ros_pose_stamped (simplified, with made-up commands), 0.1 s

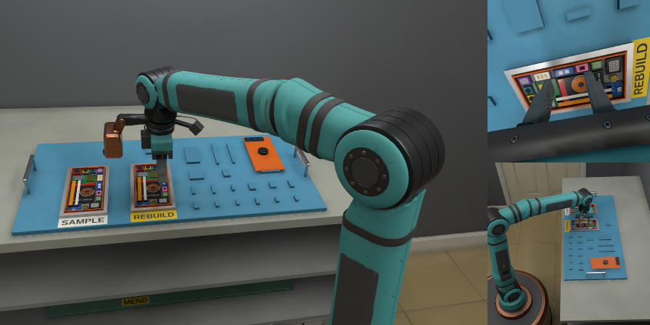R 542 349 56, 0 0 -100, -100 -7 0, 43. Camera -384 334 710, 82 -17 -55, -15 -99 8
pose: {position: {x: 0.5425, y: 0.3494, z: 0.0563}, orientation: {x: -0.731, y: 0.682, z: 0.001, w: 0.002}}
gripper: {position: 0.0432}

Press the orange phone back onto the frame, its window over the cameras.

pose: {position: {x: 0.5738, y: 0.2841, z: 0.0622}, orientation: {x: -0.731, y: 0.683, z: 0.002, w: -0.001}}
gripper: {position: 0.0351}
